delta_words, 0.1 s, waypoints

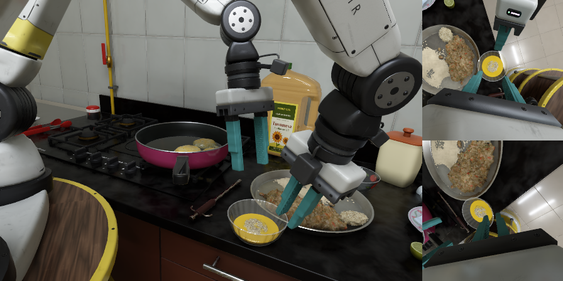R 151 274 405, -18 95 27, 53 32 -79, 19. L 89 215 498, 14 97 -21, -83 0 -56, 55. Camera 1229, 2 33 94, 100 -5 0

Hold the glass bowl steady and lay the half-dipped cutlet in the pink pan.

R left 7 down 40 away 13 tipaway 0 close 3 L right 1
